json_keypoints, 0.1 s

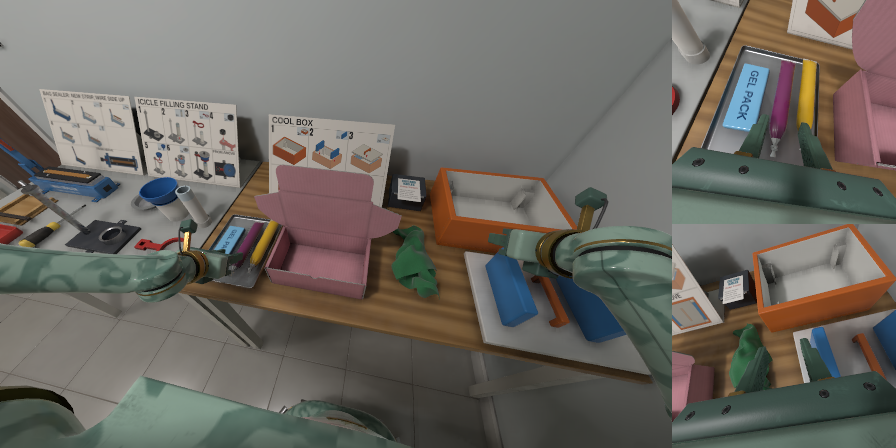R 496 -278 217, 71 0 -71, 0 -100 -1, 45. L 426 365 76, 70 0 -72, -1 -100 -1, 42. Base. Head 11 49. Camera 152 16 588, 65 13 -75, 20 -98 0
{"right": {"points": [411.4, -278.9, 302.0, 496.3, -246.0, 217.5, 496.4, -310.6, 217.1]}, "left": {"points": [342.9, 365.1, 161.9, 426.1, 333.7, 75.6, 426.9, 395.5, 76.0]}, "base": [0.0, 0.0, 0.000], "head": [0.199, 0.849]}

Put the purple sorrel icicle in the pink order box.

{"right": {"points": [411.4, -278.8, 301.9, 496.3, -245.9, 217.4, 496.4, -310.5, 217.0]}, "left": {"points": [363.8, 366.9, 151.0, 447.5, 336.6, 64.7, 447.5, 398.5, 65.2]}, "base": [0.0, 0.1, 0.000]}
